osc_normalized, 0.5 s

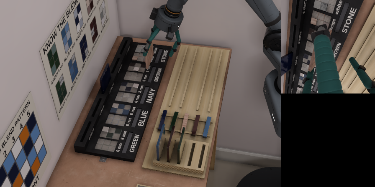R 544 -311 126, 34 -10 -94, -68 -71 -17, 117. Base. Camera 562 1156 1309, 3 -71 -70, -100 2 -6

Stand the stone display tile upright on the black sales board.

[0.373, -0.603, -0.008, -0.009, 0.001, 0.005, -0.73, 0.000, 0.000, 0.000]
